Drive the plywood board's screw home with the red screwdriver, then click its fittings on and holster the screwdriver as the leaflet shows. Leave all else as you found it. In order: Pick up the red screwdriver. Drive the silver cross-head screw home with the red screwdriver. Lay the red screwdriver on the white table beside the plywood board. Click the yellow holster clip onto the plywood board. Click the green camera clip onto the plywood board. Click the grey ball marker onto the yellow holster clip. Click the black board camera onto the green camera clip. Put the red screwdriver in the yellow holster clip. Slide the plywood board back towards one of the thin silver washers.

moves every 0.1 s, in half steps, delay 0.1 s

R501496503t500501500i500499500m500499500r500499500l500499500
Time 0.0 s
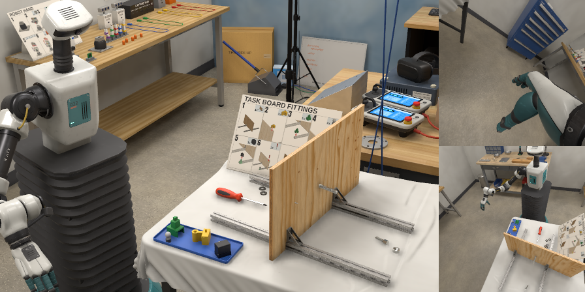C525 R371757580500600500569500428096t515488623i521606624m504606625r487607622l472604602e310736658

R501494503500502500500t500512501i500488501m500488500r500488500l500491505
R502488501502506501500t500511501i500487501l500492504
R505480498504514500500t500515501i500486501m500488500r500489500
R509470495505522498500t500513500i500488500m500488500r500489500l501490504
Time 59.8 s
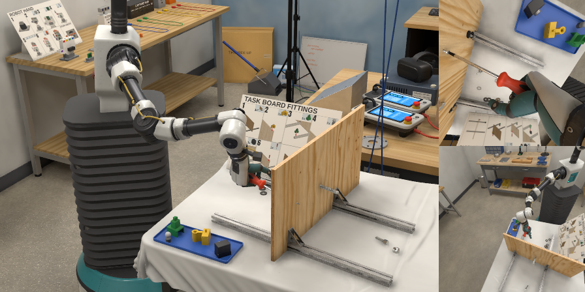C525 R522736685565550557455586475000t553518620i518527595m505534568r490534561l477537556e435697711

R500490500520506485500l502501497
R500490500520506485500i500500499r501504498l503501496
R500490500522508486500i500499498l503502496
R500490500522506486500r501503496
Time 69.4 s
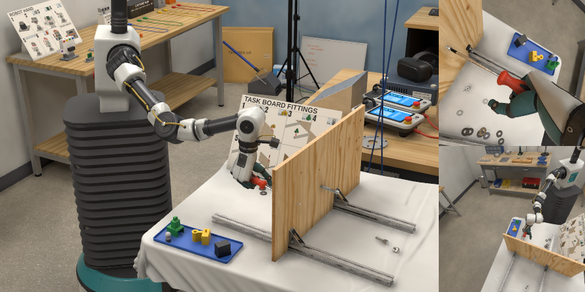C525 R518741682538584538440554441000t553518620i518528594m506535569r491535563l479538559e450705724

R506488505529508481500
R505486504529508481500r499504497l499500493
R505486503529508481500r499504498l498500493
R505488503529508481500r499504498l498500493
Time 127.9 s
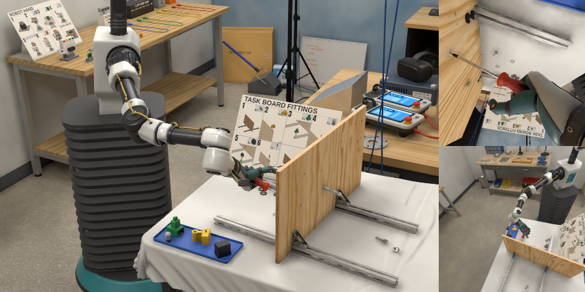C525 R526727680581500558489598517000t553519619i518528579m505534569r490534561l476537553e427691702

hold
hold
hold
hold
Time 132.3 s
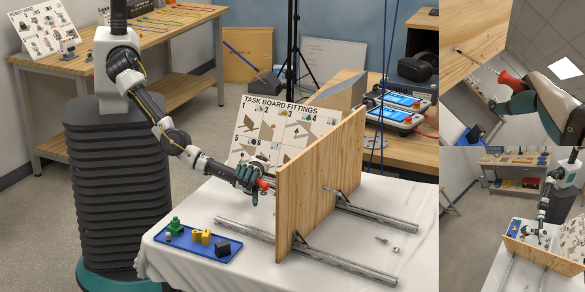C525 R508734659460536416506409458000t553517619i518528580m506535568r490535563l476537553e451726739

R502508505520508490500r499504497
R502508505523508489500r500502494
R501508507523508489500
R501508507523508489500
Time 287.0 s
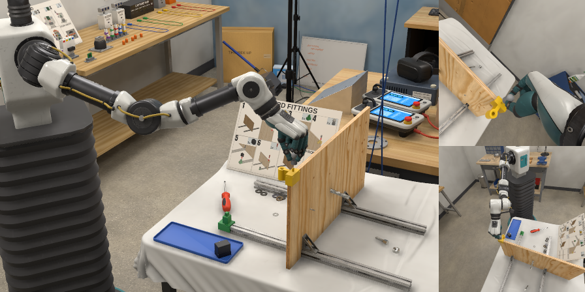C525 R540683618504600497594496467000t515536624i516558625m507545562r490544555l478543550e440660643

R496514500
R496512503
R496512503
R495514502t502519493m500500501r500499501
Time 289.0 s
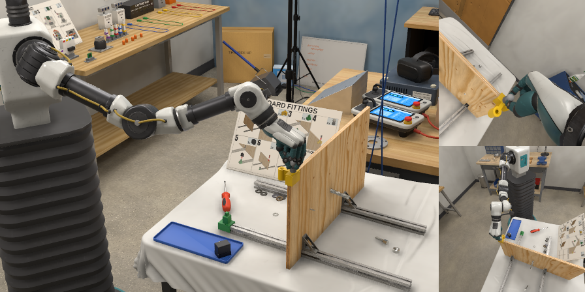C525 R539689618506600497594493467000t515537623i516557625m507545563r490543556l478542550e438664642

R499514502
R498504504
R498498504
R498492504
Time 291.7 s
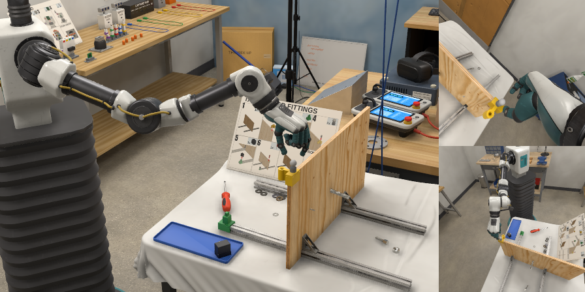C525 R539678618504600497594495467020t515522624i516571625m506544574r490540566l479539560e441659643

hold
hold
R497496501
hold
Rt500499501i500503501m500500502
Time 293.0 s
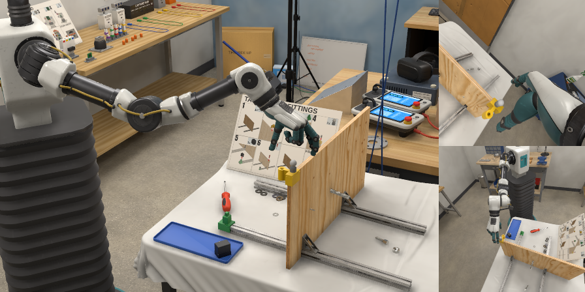C525 R540676618504600497594495467096t515488623i523602626m506603625r490540566l479539560e441658643

R491500496t500512501i500491500m500488500
R485506486497500501500
R472520467496500503500t500513501i500492499m500488500
R460532450496498505500i500492499m500488500
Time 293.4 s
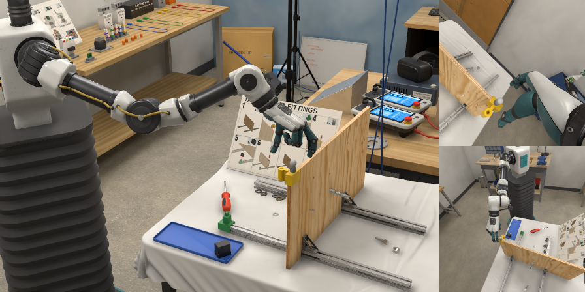C525 R538678616504600496594495467080t515498626i523593626m506594625r490540566l479539560e440659642

R445546438495496506500t499505499i500490500m500488500
R435554436494492508500t499509499i500489500m500495500
R431562445494486508500t500510500i500495500m500495500
R429568459496480509500t500509500i500496500
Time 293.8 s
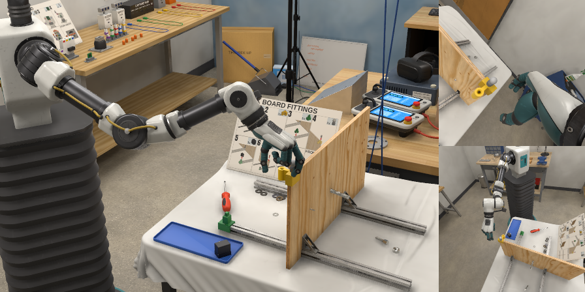C525 R528687605500600493595498470059t515508625i523582626m506582625r490540566l479539560e432666631

R433574482498476510500i500496500m500493499r500500499l500501499
R437580501502472510500t500499500i500499500m500499500r500501500l500501500
R444584520507472508500t500506499i500496499m500497499r500500499
R447586532512470508500t500501500i500501500m500502501r500500501l500500501
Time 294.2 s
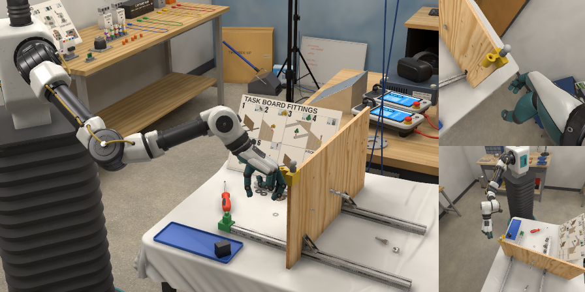C525 R516702601495599491599504486050t515513625i523579626m506578625r490540566l479539559e418671616

R453586544514472507500t500501500
R454588549515472505500
R456588556519472502500m500501500
R456586559519472502500r500500499
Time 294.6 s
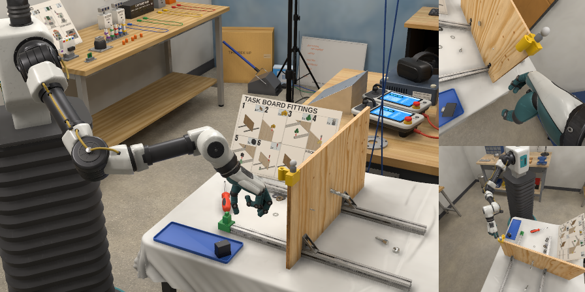C525 R508719609492600498600508505049t515515625i523579626m506579626r490540567l479539560e408674609

R457582562521474501500
R457580562521476501500
R457576562521478499500
R457574562521476499500
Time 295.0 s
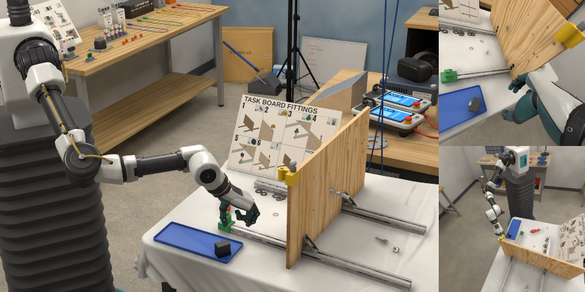C525 R501734620490599509597507521049t515515625i523579626m506579626r490540566l479539560e401678608

R459566558519476498500
R460560552519476498500
R466546539514482498500
R475532526510486498500
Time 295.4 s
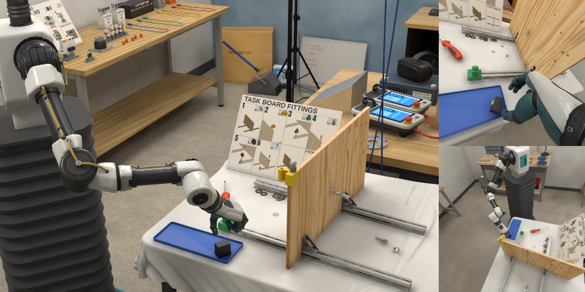C525 R492748632489597521592502538049t515515625i523579626m506579626r490540566l479539560e397683611

R486516515
R494504508503496499500
hold
hold
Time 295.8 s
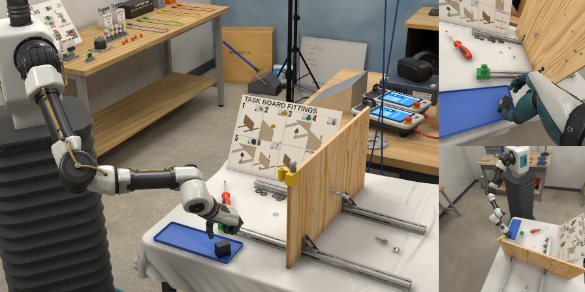C525 R489752634489597524590500543049t515515625i523579626m506579626r490540566l479539560e396685612

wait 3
R497496501
R496496500
hold
hold
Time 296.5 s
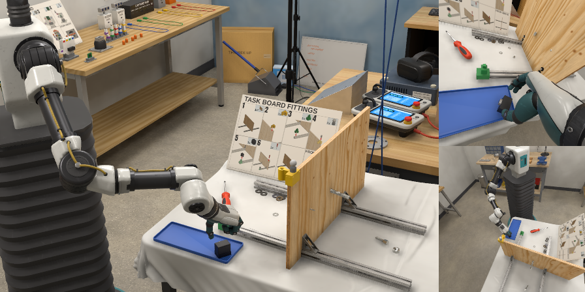C525 R489752634489597524590500543049t515515625i523579626m506579626r490540566l479539560e396685611

hold
R501506503
R501518503
R501534503
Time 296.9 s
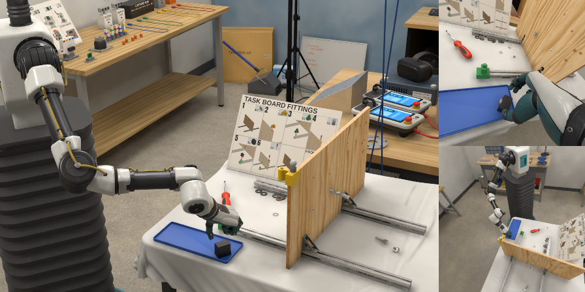C525 R489753634489597524590500543049t515515625i523579626m506579626r490540566l479539560e396685611

R502542501
R501544503
R501538503
R498526504
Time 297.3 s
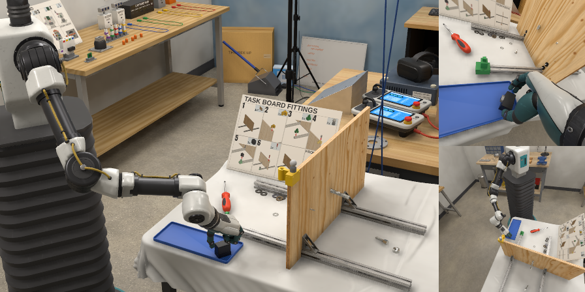C525 R490761634489596524590500543049t515515625i523579626m506579626r490540566l479539560e398688617

R499516502498502499500
hold
hold
hold
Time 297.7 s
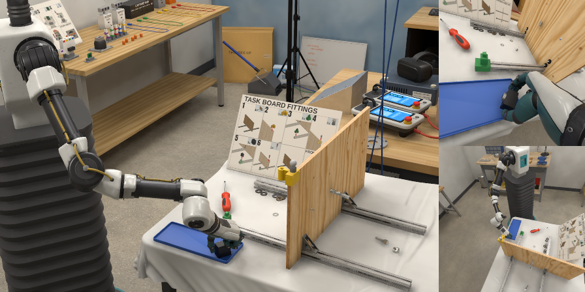C525 R490764634489597523591500542049t515515625i523579626m506579626r490540566l479539560e400690620

Rt500505500i500495500m500495500
hold
Rt500505500i500495500m500495500
Rt500505500i500494500m500495500
Rt500499500i500494500m500494500
Rt501507499i500496499m500496499
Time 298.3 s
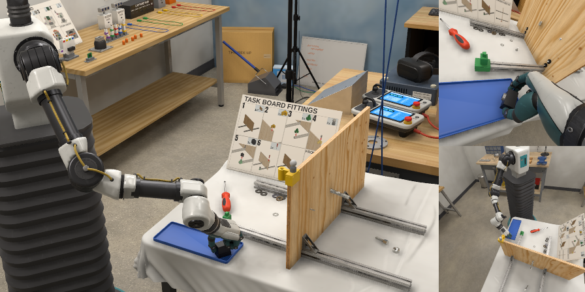C525 R490764634489597523591500542040t515519625i523574626m506574626r490540566l479539560e400690620

Rt502524493i499490497m500490496r500501498l500500498
Rt504541485i498484495m499485493r500500497l501500497
Rt505544482i498480494m499481492
Ri498478494m499479492r500500497l501501497
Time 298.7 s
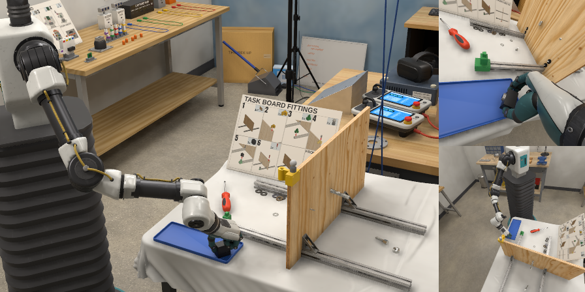C525 R490764634489597523591500542037t515520624i524572625m507572625r490540565l478539559e400690620

Rt504541483i498477493r500500497
Rl500500498
Rr500500497l500500498
hold
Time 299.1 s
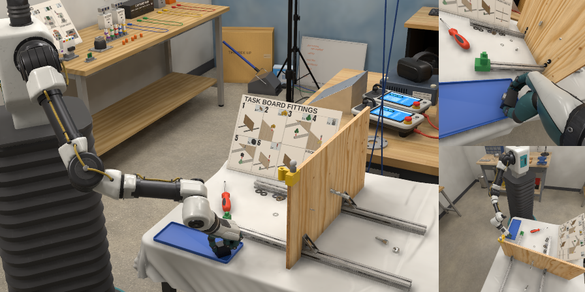C525 R490764634489597523591500542036t515522624i524572625m506573625r490540561l479540555e400690620

R497492501r500501497l500501498
R497484501
R497466501l500501498
R499448502r499501498l500501498
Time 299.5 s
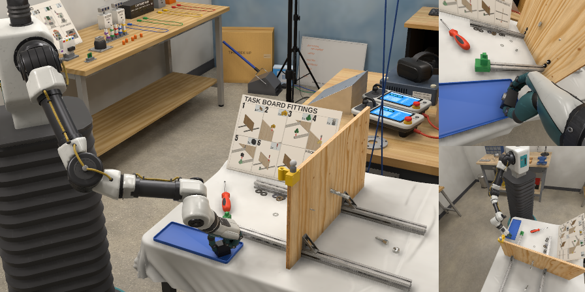C525 R490763634489597523591500542036t515522624i524572625m506573625r491541558l479541553e399689619

R499440502499504502500
R498444504499512502500
R497460507497520501500r500502499
R498474510497530501500
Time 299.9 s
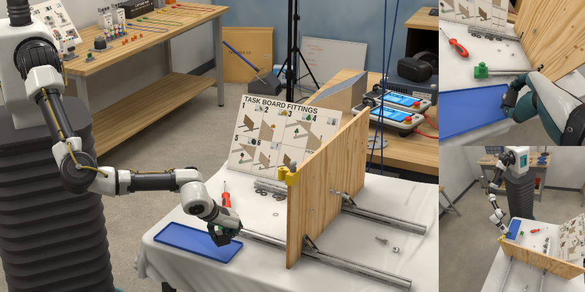C525 R490754634489597523592501539036t515522624i524572625m506573625r490542556l478542551e396686613

R498484514496536503500
R498490514496538503500
R497490516496538500500
R499490517494540499500
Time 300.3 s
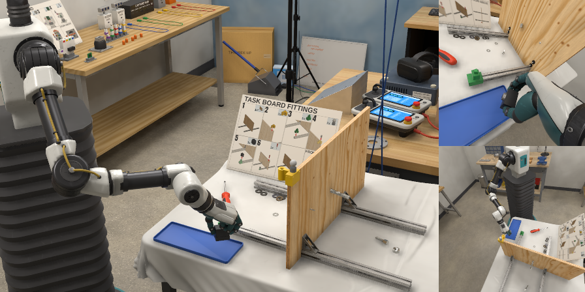C525 R490751636493597523599503516035t515522624i524572625m506573625r490543556l478542551e391688612

R498488519496540498500
R498488519496540498500
R498488519496540498500
R499486521496540498500
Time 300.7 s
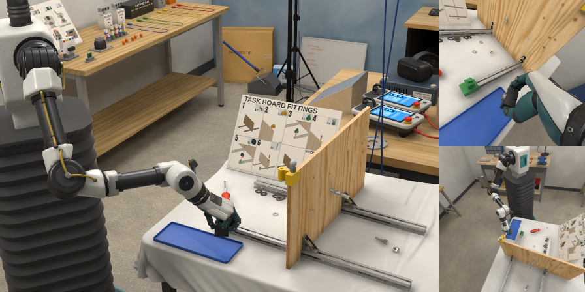C525 R490749639500598521599502490035t515522624i524572625m506573625r490543556l478542551e386693617

R499484521497540496500
R499484521497540496500
R499484521499540497500
R498482523499540497500
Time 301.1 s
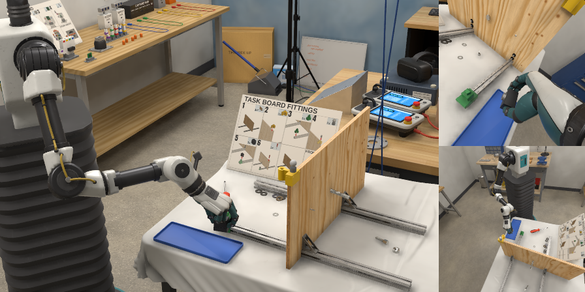C525 R490747642507598519593500464035t515522624i524572625m506573625r490543556l478542551e384699625

R498482523499540497500
R496484522499540497500
R499484521500538496500
R497486521500538496500
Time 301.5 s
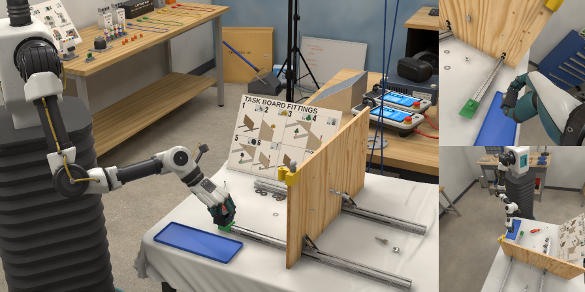C525 R490744646514598516581498441035t515522624i524572625m506573625r490543556l478542551e384704635

R499486521502538496500
R499486521501540498500
R499486521501540498500
R499488521501540498500
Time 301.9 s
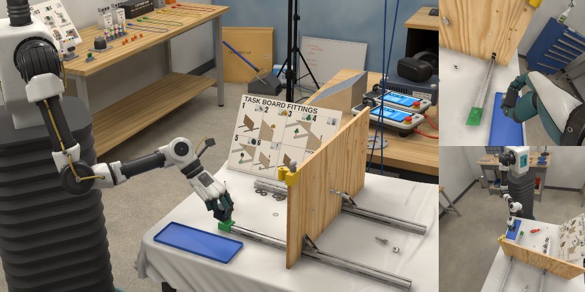C525 R490742650520597512563497423035t515522624i524572625m506573625r490543556l478542551e385707646

R499488521501538498500
R500488522501538498500
R500490522501540498500
R500492522502540496500
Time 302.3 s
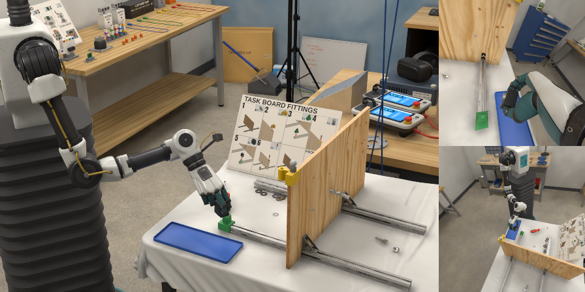C525 R490740653524597508542497409035t515522624i524572625m506573625r490543556l478542551e389707657

R503492521501540498500
R503494521503538499500
R503494521503538499500
R503496521503540499500t506541483
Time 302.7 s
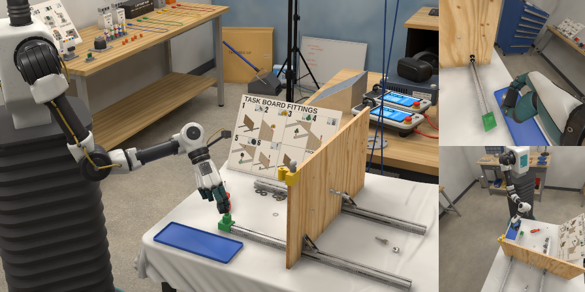C525 R491739657526596503517498401035t515522624i524572625m506573625r490543556l478542551e394706666

R504496524502540501500
R504496524502540501500
R504496524502538501500
R505498522502538501500
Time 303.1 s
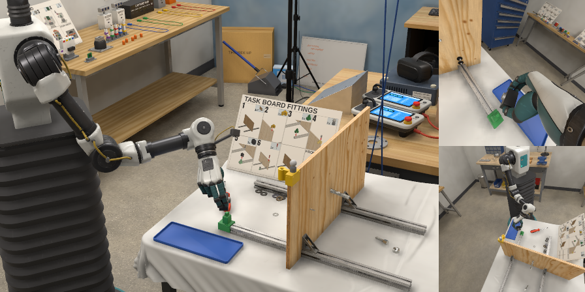C525 R492739660526596498494499400035t516522624i524572625m506572625r490543556l478542551e402702673

R505498522501540503500
R505498522501540503500
R506496525499540502500
R505498522499538502500
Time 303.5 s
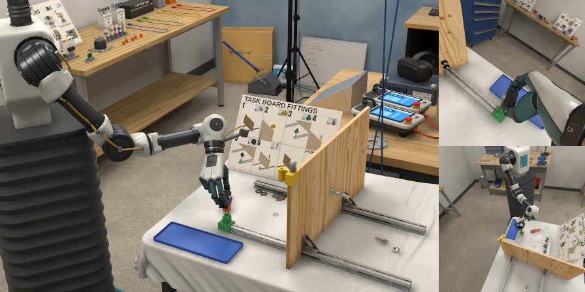C525 R493740665524597491465500406035t516522624i524572625m506572625r490543556l478542551e410697679

R504502520499534502500
R502508514499526502500
R499512511499518502500
R497514507t503542483
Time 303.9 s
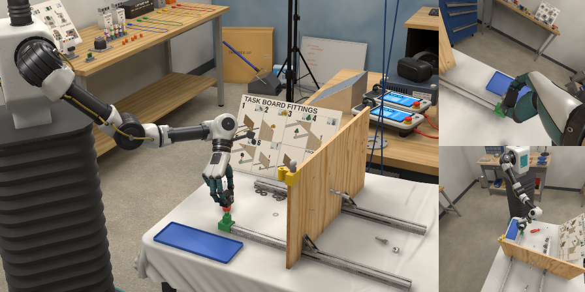C525 R494741668520597486447498415035t516522624i524572625m506572625r490543556l478542551e419689684

R496510503
R497502501501500498500
hold
hold
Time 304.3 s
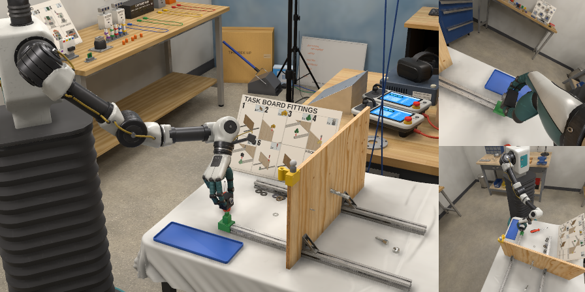C525 R494743668520597485445499417035t515522624i524572625m506572625r490543556l478542551e420687685

hold
R497500501
R497506501
R497512501500502500500
R497516501
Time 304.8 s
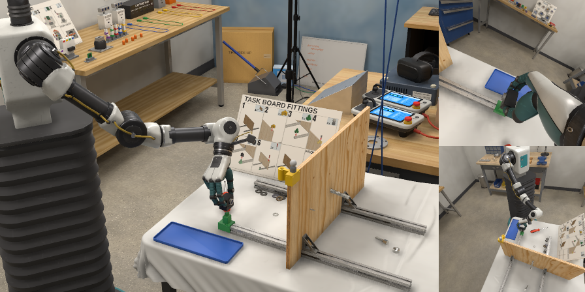C525 R494744668520597485445499417035t515522624i524572625m506572625r490543556l478542551e420688685

R497516501499502502500
R497514501
R497510501
R497510501
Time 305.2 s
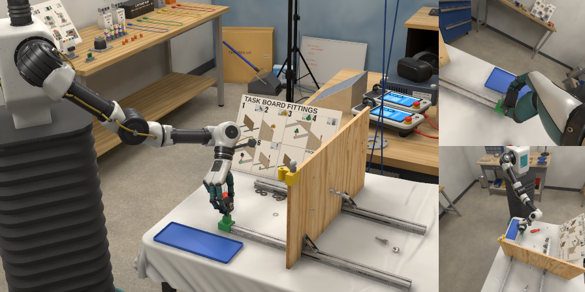C525 R494748668519597485444498417035t515522624i524572625m506572625r490543556l478542551e422686685

R497510501
R497510501
R497510501
R497508501
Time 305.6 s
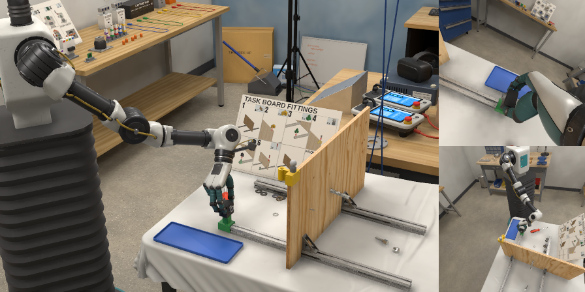C525 R494751668519597485444498417035t515522624i524572625m506572625r490543556l478542551e423685686

R497506501
R497504501
R497504501
hold
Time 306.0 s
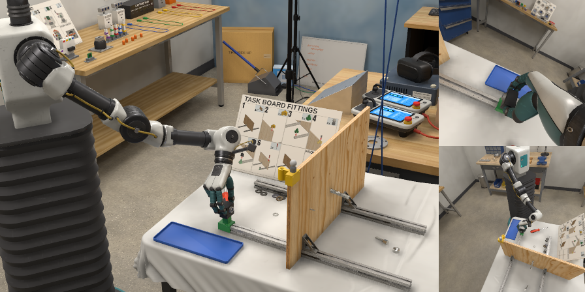C525 R494751668519597485444498417035t515522624i524572625m506573625r490543556l478542551e423684686

hold
R497508501
R497512501
R496518500
R496524500
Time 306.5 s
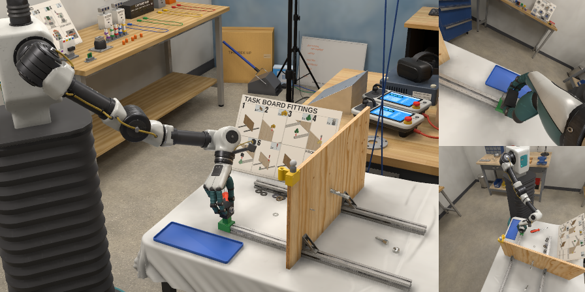C525 R494752668519597484444498417035t515522624i524572625m506573625r490543556l478542551e424684686

R496528500
hold
R496524500
R497520501
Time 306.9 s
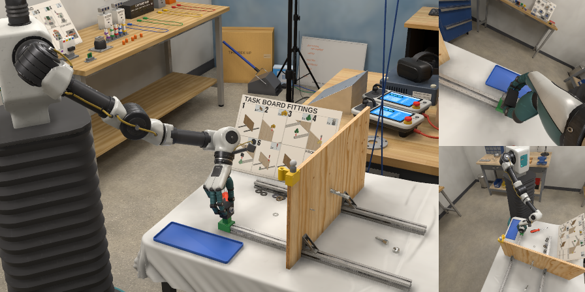C525 R494752668520597484443498418035t515522624i524572625m507573625r490543556l478542551e425683686

R497510501
R497500501
R496494500
R497488501
